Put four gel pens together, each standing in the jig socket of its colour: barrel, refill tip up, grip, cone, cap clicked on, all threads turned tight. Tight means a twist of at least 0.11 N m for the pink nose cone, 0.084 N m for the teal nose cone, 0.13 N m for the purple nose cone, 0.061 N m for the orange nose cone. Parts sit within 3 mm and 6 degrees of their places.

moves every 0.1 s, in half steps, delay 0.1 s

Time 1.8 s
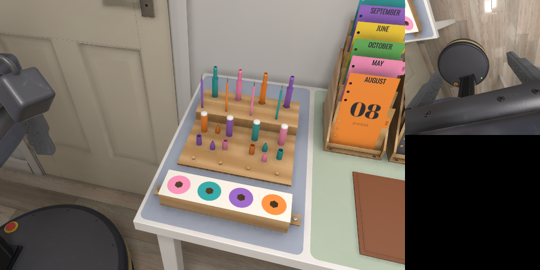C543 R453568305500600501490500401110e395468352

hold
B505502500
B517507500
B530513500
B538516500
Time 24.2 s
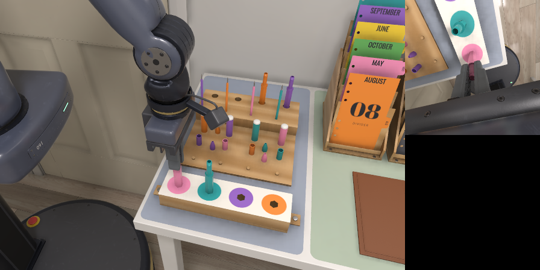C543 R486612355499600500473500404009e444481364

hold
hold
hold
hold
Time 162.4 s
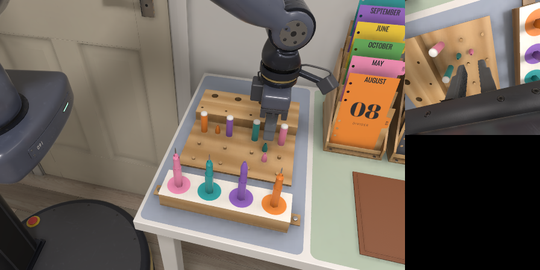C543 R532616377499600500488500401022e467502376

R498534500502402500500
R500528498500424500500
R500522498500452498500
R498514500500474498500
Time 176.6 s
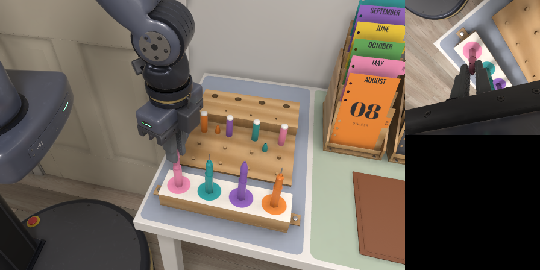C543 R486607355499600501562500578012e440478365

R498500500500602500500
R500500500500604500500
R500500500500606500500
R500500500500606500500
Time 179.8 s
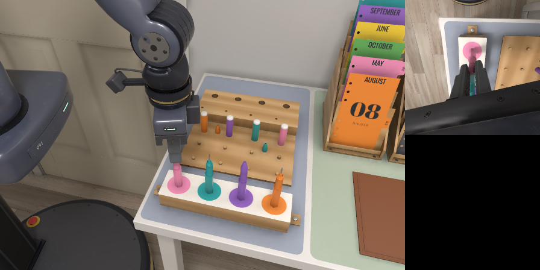C543 R486607355500600501495499600012e440478365

R498500500500470500500
R500500500500440500500
R500500498500410500500
R498500498500396500500
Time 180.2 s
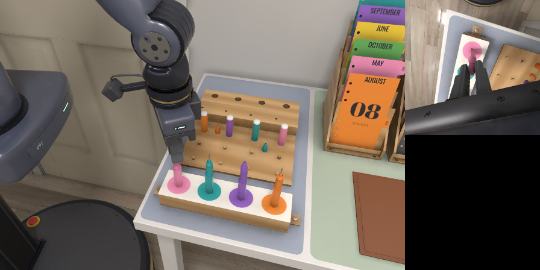C543 R486607355499600501462499592017e440478365

R498500500500394500500
R500500500500396500500
R500498500500394500500
R498498498500394500500
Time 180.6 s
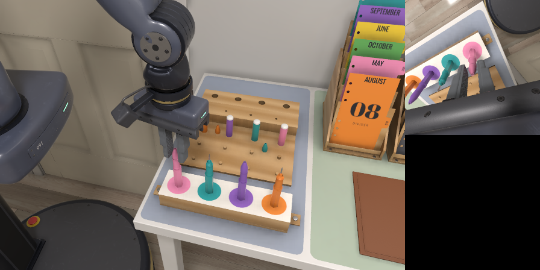C543 R486607355499600500407499537019e440478365

R498500498500394500500
R500500498502394500500
R500498500502392500500
R498498500500392500500
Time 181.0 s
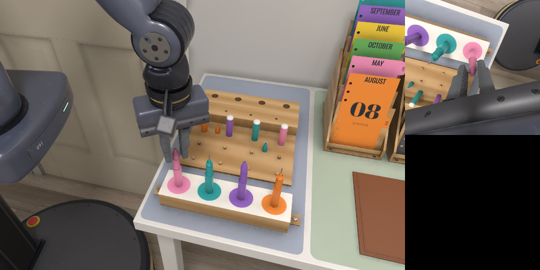C543 R486607355499600500409500458019e440478365

R498500500500396500500
R498500500500396500500
R500498500500396500500
R500498500500394500500
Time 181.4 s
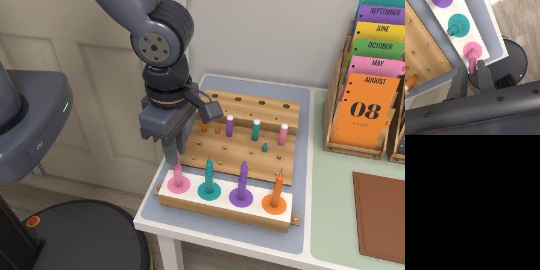C543 R486607355500600500457500410019e440478365

R498500498500394500500
R498500498500394500500
R498498500500396500500
R500498500500396500500
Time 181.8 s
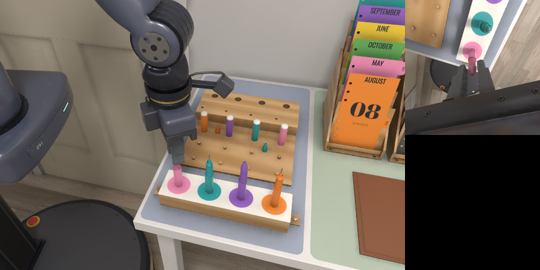C543 R486607355500600500545500411019e440478365

R498500500500396500500
R498500500500394500500
R498500500500394500500
R500498498500394500500
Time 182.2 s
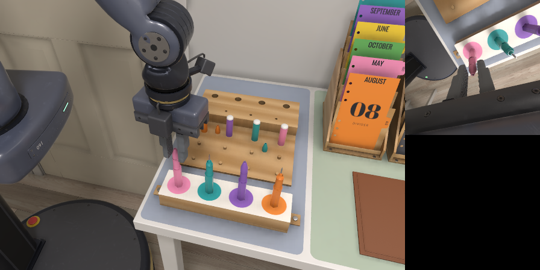C543 R486607355500600500595500470019e440478365

R500498498502396500500
R498498500502396500500
R498500500500394500500
R498500500500392500500
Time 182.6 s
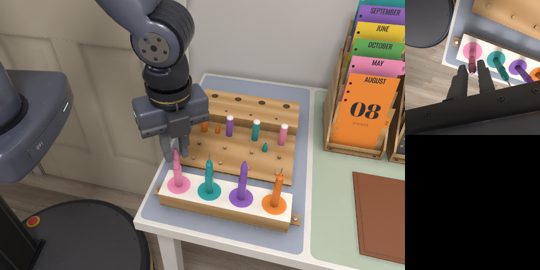C543 R486607355499600501589500546019e440478365

R500500500500400500500
R500498498500440498500
hold
R498500500500498500500
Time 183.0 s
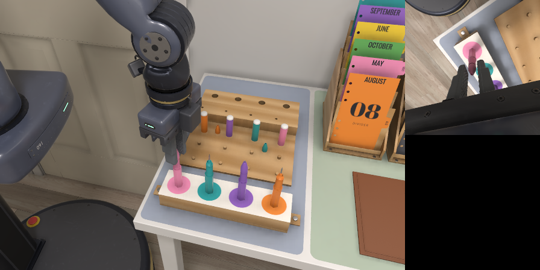C543 R486607355500600501549500587019e440478365

R498500500
R498500500500502500491
R498498498500514500500
R500498500500530500500
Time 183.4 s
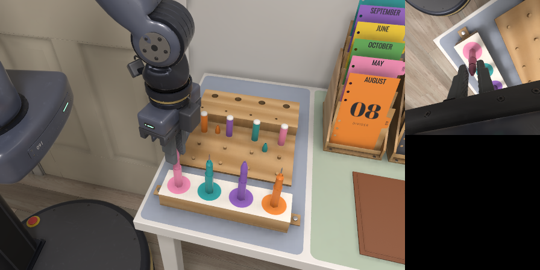C543 R486607355499600501550500587013e440478365

R500500500500562500497
R500500500500590500500
R498500498500604500500
R498500498500606500500
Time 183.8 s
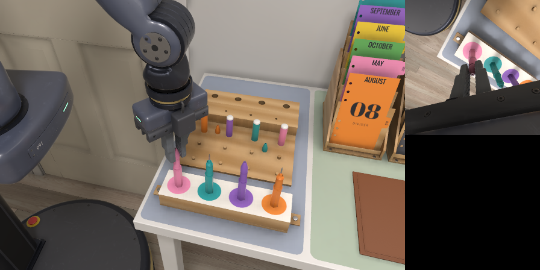C543 R486607355499600501587500550012e440478365

R498500500500606500500
R500498500500606500500
R500498500500606500500
R500500500500606500500
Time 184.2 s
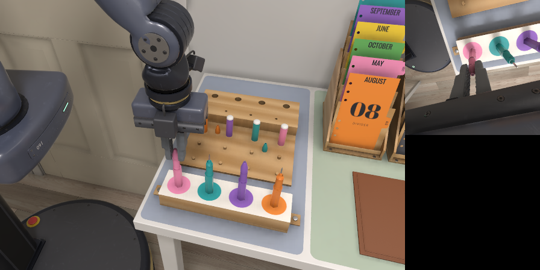C543 R486607355500600501598500483012e440478365

R498500500500608500500
R498500498500606500500
R498498498500606500500
R498498500500604500500
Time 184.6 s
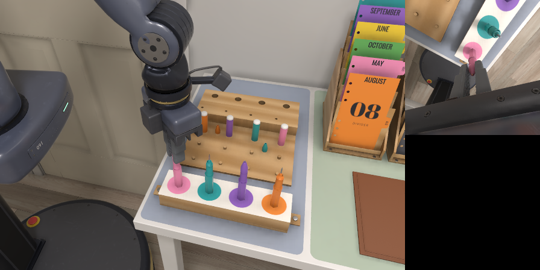C543 R486607355500600501546500411012e440478365

R498500500500604500500
R500500500500606500500
R500500500500606500500
R498500500500606500500
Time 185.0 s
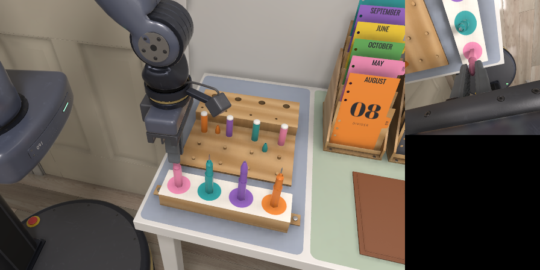C543 R486607355500600500470500405012e440478365

R498500498500606500500
R498500498500606500500
R498500500500606500500
R498500500500606500500
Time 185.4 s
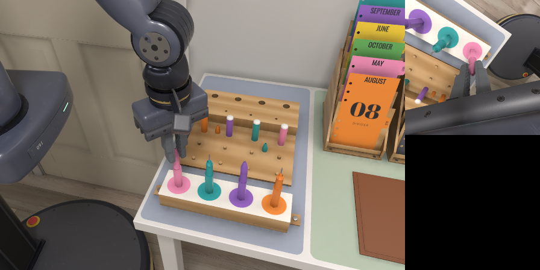C543 R486607355500600500410500456012e440478365

R498500500500606500500
R498500500500606500500
R500500500500604500500
R500500500500608500500
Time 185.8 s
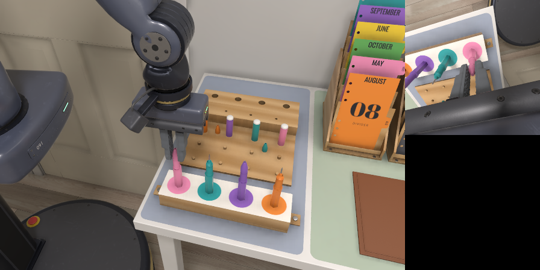C543 R486607355499600500405499533012e440478365

R498500500500608500500
R498500500500606500500
R498500498500604500500
R500500498500598500500
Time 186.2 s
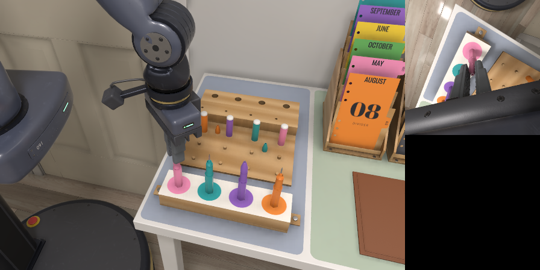C543 R486607355499600500458499591012e440478365

R500500500500562500500
R500500500500522500500
hold
R498500500500500498500
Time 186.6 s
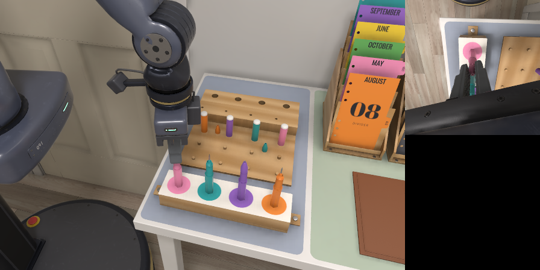C543 R486607355499600501495499600012e440478365

hold
hold
hold
R500500500500480500508
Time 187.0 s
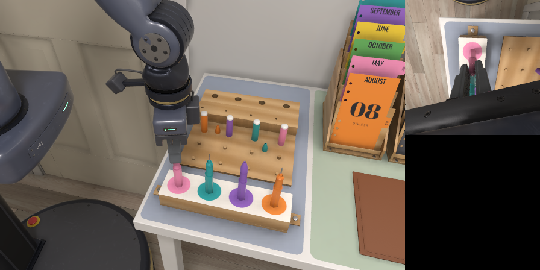C543 R486607355499600500495500600012e440478365

R500500500500458500500
R500498498500428500500
R498498498502404500500
R498498500502394500500
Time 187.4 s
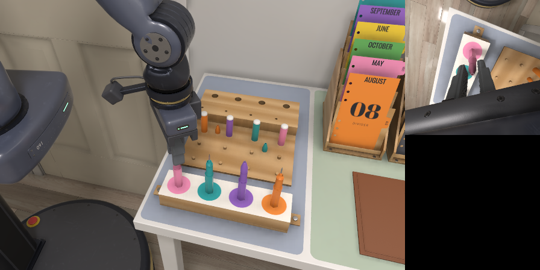C543 R486607355499600500455499590020e440478365

R498500500500390500500
R500500500500388500500
R500500498500388500500
R500498498500388500500
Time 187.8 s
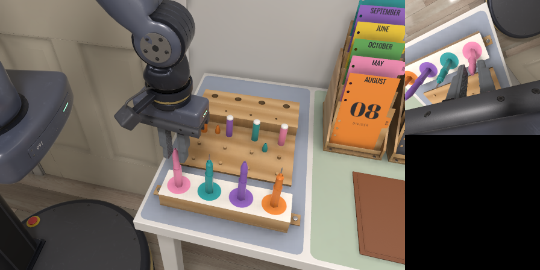C543 R486607355499600500404499527020e440478365

R498498500500392500500
R498498500500390500500
R498500500500390500500
R498500498502390500500
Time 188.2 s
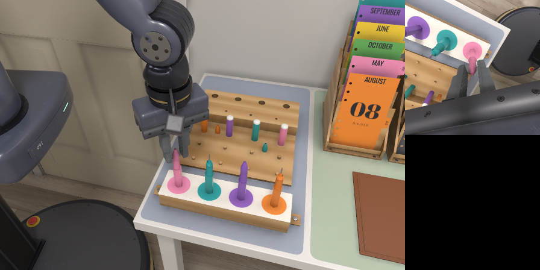C543 R486607355499600500415499448020e440478365

R498500498502388500500
R500498500500390500500
R500498500500392500500
R500498500500390500500
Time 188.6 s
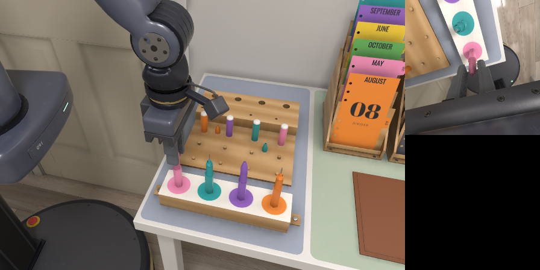C543 R486607355500600500483500402020e440478365

R498500500500392500500
R498500500500390500500
R498500498500390500500
R500498498500392500500
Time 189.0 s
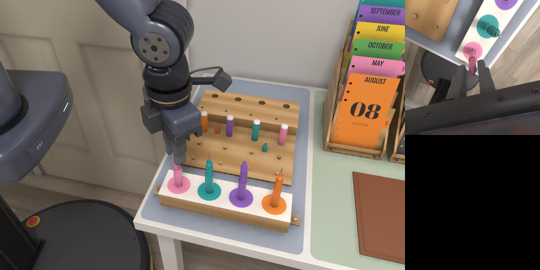C543 R486607355500600500561500421020e440478365

R500498500500390500500
R498500500500390500500
R498500500500398500500
R498500500500436500500
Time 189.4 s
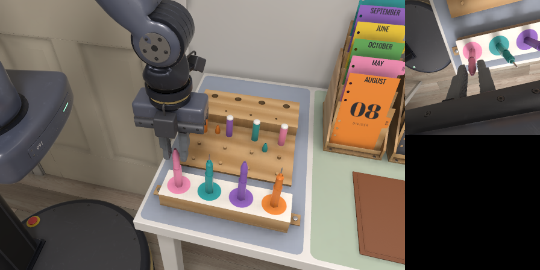C543 R486607355499600500600501491020e440478365

R500498500500478500500
hold
hold
R498500498500518500480
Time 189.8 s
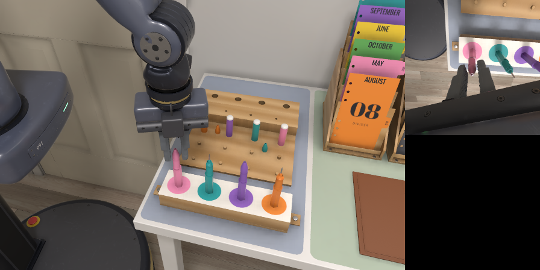C543 R486607355499600500600501510020e440478365

R498500498500542500500
R498500500500572498500
R498500500500596498500
R500498500500606500500
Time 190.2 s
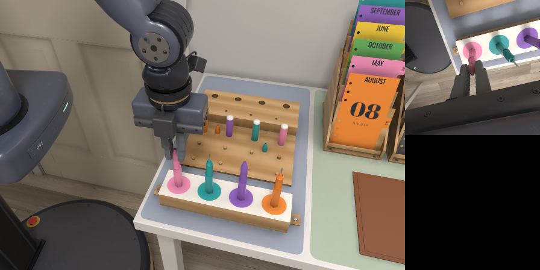C543 R486607355500600500595500470012e440478365

R500498500500610500500
R500500500500610500500
R500500498500610498500
R500500498500608498500
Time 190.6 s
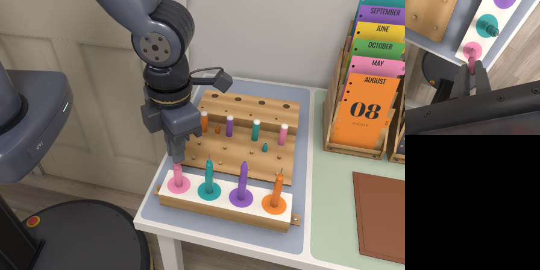C543 R486607355499600500551500414012e440478365

R498498498500608500500
R500498500500612500500
R500500500500610500500
R498500500500610500500
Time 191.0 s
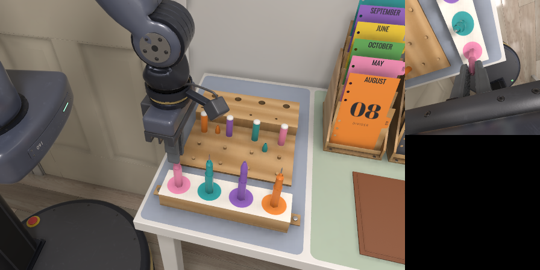C543 R486607355499600500461500408012e440478365

R498500498500610500500
R498500498500610500500
R498500500498612500500
R498500500498610500500
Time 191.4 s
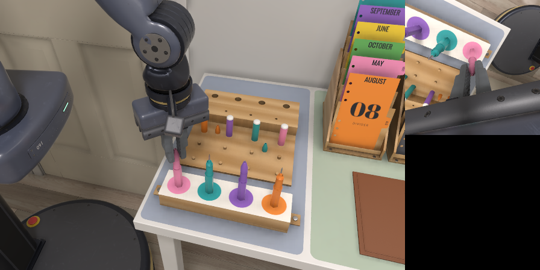C543 R486607355499600500406499467012e440478365

R500500500500612500500
R500500498500614500500
R498500498500612500500
R498500500500610500500
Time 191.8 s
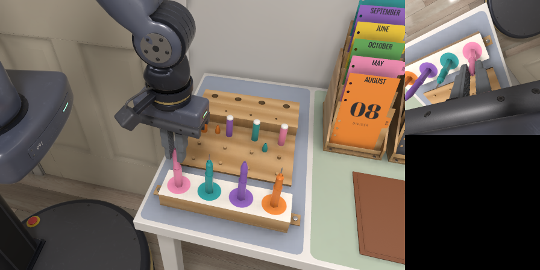C543 R486607355499600500412499547012e440478365

R498500500500612500500
R500500500500612500500
R500498500498604500500
R498498500498564500500
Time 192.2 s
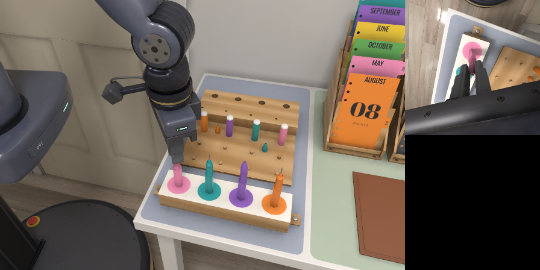C543 R486607355499600501475499597012e440478365

R498498500500522500500
hold
hold
R498498500500502500510
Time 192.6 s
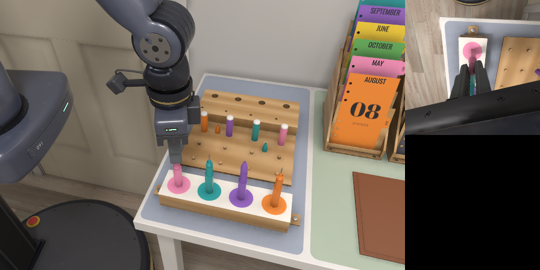C543 R486607355499600500493500600012e440478365

hold
hold
R500500498
hold
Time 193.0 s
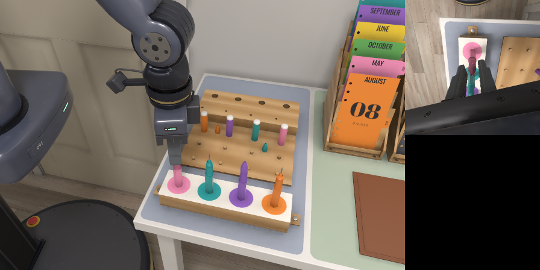C543 R486607355499600500494500600022e440478365

hold
hold
R498486500
R498472500500496500500
R500450500500480500500
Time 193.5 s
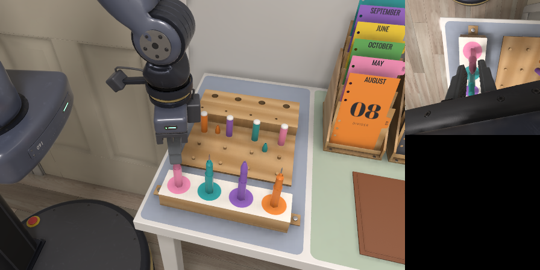C543 R486605355499600500494500600022e440478365

R502434502500458500500
R514426510502430500500
R529432520502410500500
R549464531500402500500
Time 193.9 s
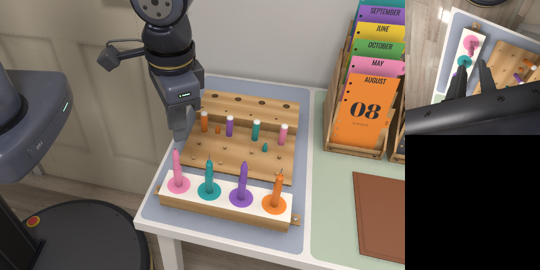C543 R488592357499600501455499589022e431473367

R563504539500402500500
R565532540500402500500
R561546539500400500500
R559550537502402500500
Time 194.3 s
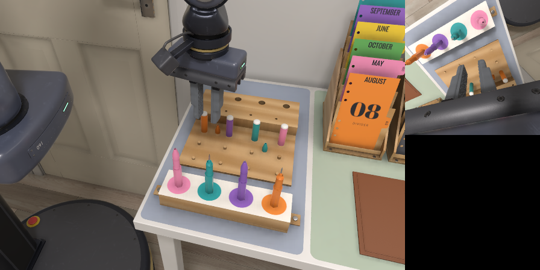C543 R502593365499600500406499535022e438477371

R561552537502400500500
R561550537502400498500
R556550536500402498500
R556550536500402498500
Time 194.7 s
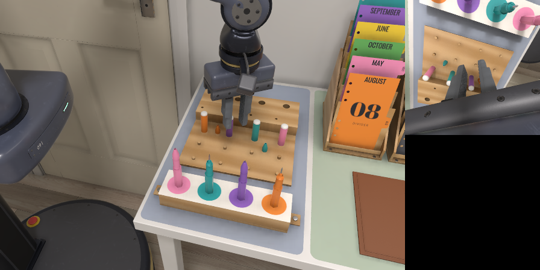C543 R515605373499600500408499461022e453487374

R556548534502400500500
R549544531502402500500
R545544529500400498500
R536540525500400498500
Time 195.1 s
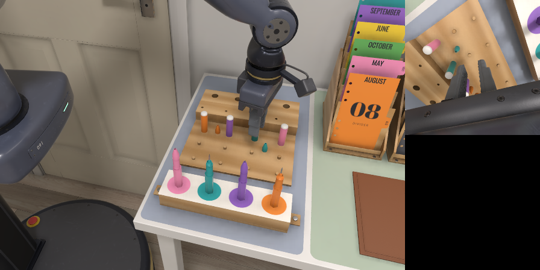C543 R527616381499600500460500408022e464498378

R527534518500404500500
R518530511502418500500
R509526507502442500500
R502520502500470498500
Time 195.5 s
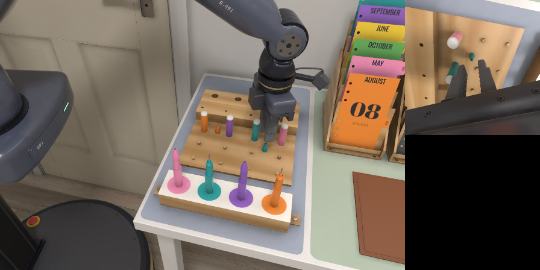C543 R533624384499600500524501403022e470507380

R500514500
R500506498500498500500
hold
hold
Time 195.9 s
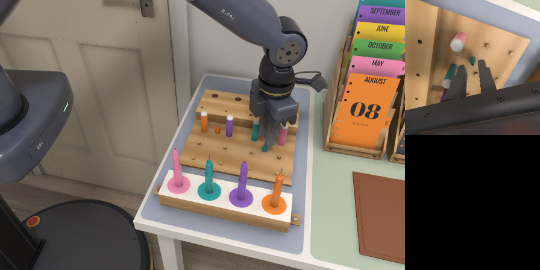C543 R533627385499600500533500406022e472510381

R498496500
hold
hold
R498510498
R498522498
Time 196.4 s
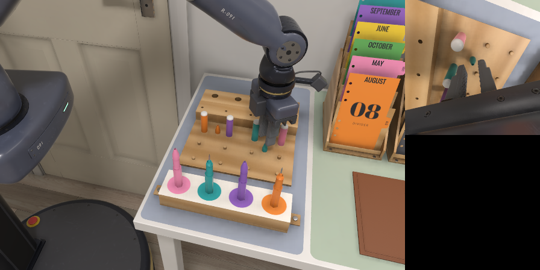C543 R533626385499600500533500406022e472510381

R498528498
R498530498
R498524498
R498516500
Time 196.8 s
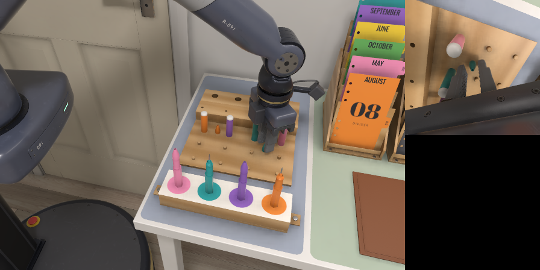C543 R533632385499600500533500406022e474514381

R498506500
hold
R498498498500500500488
hold
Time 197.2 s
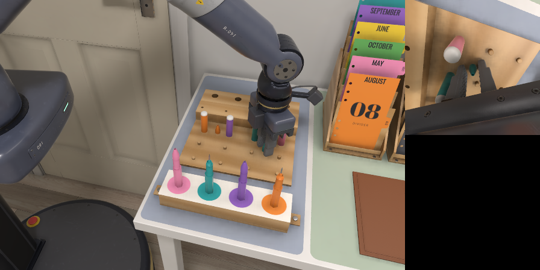C543 R533635385499600500533500406022e474515381

hold
hold
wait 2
R498482498
R495464497502498498500
